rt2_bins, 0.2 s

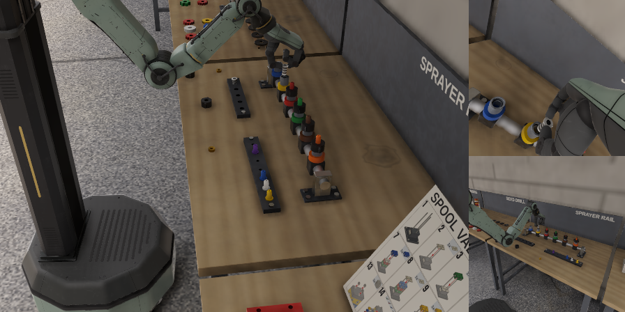R 701 14 942, 0 1 -100, 100 8 0, 6, tips 22 37 129, 24 71 130, 8 53 76, -13 51 68. Base. Camera 502 -1509 1685, 2 82 -58, 100 -3 -1

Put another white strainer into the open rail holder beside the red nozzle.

0 128 128 127 129 126 128 255 128 128 128 128 128 128 128 128 128 128 128 128 128 128 128
